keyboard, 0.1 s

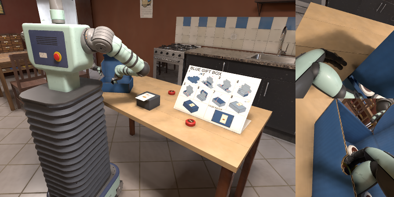R -262 525 1381, 4 100 9, -66 -4 75, 49, tips 13 8 104, 17 70 105, 3 69 106. L -377 458 1510, 57 52 -63, -47 -42 -77, 64, tips 13 -1 105, 18 -78 105, 3 -78 105. Base. Camera 545, 0 41 91, 100 -1 0

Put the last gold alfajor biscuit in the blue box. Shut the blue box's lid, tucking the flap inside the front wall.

R> x15 thumb 0 -9 1 index 0 5 0 middle 0 3 1 L> x8 thumb 0 -2 0 index 0 2 0 middle 0 2 0
